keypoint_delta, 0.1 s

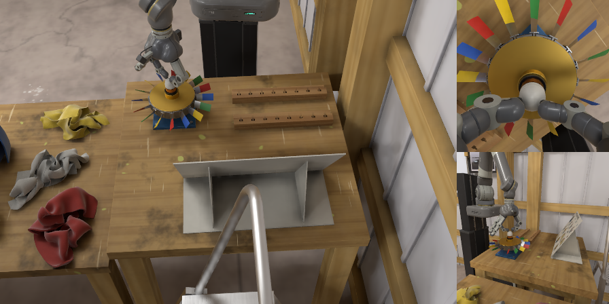R -212 1060 1165, -1 100 -1, -73 0 69, 13, tips 0 -21 156, 30 112 167, 0 15 158, -30 111 167. Base. Camera 1217, -2 77 63, 100 3 0

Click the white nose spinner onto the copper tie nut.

R499509500498499503504499496t500503502i500512490m500502502r500513490 B500500500
